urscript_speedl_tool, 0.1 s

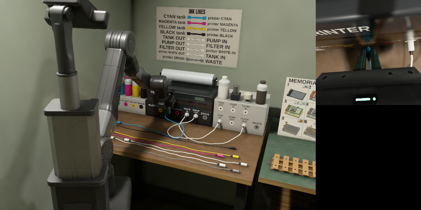R 52 677 1598, 19 87 45, 92 0 -39, 11. Camera 737, 0 37 93, 100 0 0

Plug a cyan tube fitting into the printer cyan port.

speedl(in_tool([0.032, -0.002, 0.014, 0.00, -0.03, 0.00]), a=5)
rq_move(254)
